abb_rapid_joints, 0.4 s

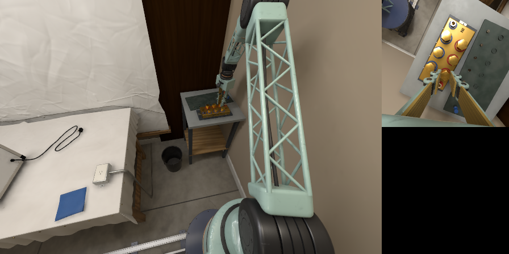R joints 16 58 83 0 38 55, 902 -244 87, 0 0 -100, 94 34 0, 28. Torso joints 254. Camera 56 194 859, 63 -13 -77, -20 -98 0
MoveAbsJ [15.6,58.2,83.3,-0.2,38.3,54.8], vmax, fine, tool0;
g_MoveTo 28.1;
Set_torso [253.9];

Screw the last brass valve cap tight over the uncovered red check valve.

MoveAbsJ [15.7,58.2,83.2,0.4,38.5,91.5], vmax, fine, tool0;
g_MoveTo 18.6;
